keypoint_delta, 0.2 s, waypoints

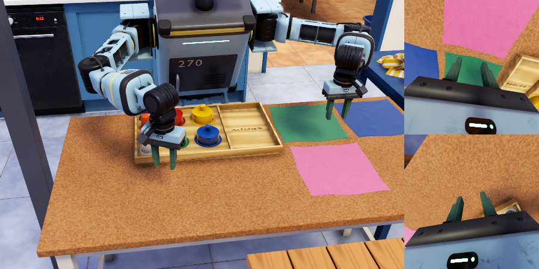R -105 718 899, 0 100 0, -95 0 30, 39. L 451 707 1144, 0 100 0, -99 0 -13, 44. Base. Camera 838, 0 57 82, 100 0 0

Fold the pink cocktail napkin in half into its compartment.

R501500500 L487500496500500501500500500 B503506507
